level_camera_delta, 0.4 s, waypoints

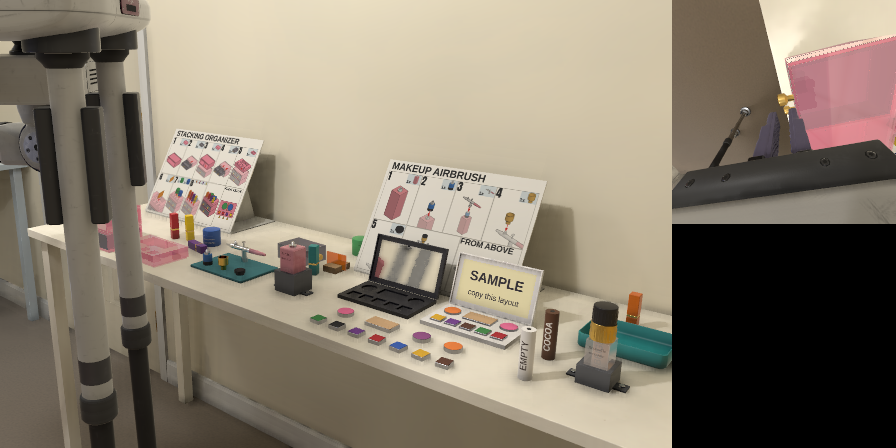R -704 459 1780, 1 100 1, 63 -1 77, 14. Base. Camera 1364, 0 27 96, 100 -1 0

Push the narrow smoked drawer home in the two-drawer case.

R497492495499501500501 B500500500
